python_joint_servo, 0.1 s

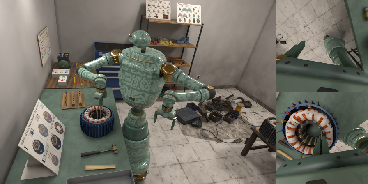R joints 66 41 -74 124 112 -121 -164, 359 -152 990, 0 0 -100, -97 -23 0, 3. L joints 64 81 -64 128 119 -109 81, 338 358 1040, -1 -1 -100, 0 -100 1, 110. Torso joints 401. Base. Camera 1245 585 1772, -78 -38 -49, -49 86 11
right.servo_j([1.146, 0.724, -1.297, 2.165, 1.949, -2.119, -2.855])
right.gripper.move(0.003)
left.servo_j([1.109, 1.416, -1.114, 2.234, 2.078, -1.896, 1.412])
left.gripper.move(0.110)
torso.move(0.401)
base.move(0.000, 0.000, 0.000)

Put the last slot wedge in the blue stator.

right.servo_j([1.135, 0.725, -1.297, 2.166, 1.937, -2.115, -2.860])
right.gripper.move(0.000)
